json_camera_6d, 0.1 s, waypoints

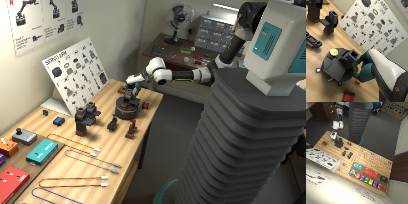R -117 -39 1232, -18 80 57, -96 -26 6, 9, tips 10 29 125, 18 62 126, 7 44 69, -10 41 63, -21 41 56. Base. Camera 758, 17 -82 -55
{"arm": {"position": [-0.117, -0.039, 1.232], "rotation": [-0.203, 0.540, -0.816, -0.962, -0.265, 0.065], "gripper": 0.009, "thumb": [0.010, 0.029, 0.125], "index": [0.018, 0.062, 0.126], "middle": [0.007, 0.044, 0.069], "ring": [-0.010, 0.041, 0.063], "little": [-0.021, 0.041, 0.056]}, "base": [0.000, 0.000, 0.000]}

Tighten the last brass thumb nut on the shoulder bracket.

{"arm": {"position": [-0.117, -0.040, 1.232], "rotation": [-0.202, 0.538, -0.819, -0.963, -0.263, 0.064], "gripper": 0.000, "thumb": [0.017, 0.035, 0.122], "index": [0.016, 0.057, 0.124], "middle": [0.007, 0.044, 0.068], "ring": [-0.010, 0.041, 0.062], "little": [-0.021, 0.041, 0.056]}, "base": [0.000, 0.000, -0.001]}
